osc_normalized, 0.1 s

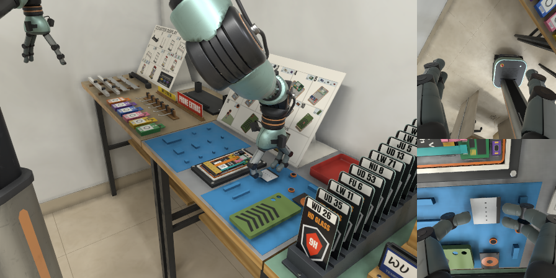R 310 -497 799, 0 0 -100, 77 -64 0, 45, tips 0 -32 130, 12 30 131, -12 31 130. L 469 332 1028, 0 0 -100, 0 -100 0, 126, tips 0 75 145, 12 -74 147, -12 -74 147. Base. Camera -427 -546 1283, 85 26 -46, 29 -96 0

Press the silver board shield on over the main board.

[0.002, -0.002, -0.010, 0.000, 0.000, 0.000, 0.28, 0.000, 0.000, 0.000, 0.000, 0.000, 0.000, 0.000, 0.000, 0.000, 0.000, 0.000, 0.000, 0.000, 0.000, 0.000, -1.00, 0.000, 0.000, 0.000, 0.000, 0.000, 0.000, 0.000, 0.000, 0.000, 0.000, 0.000, 0.000]
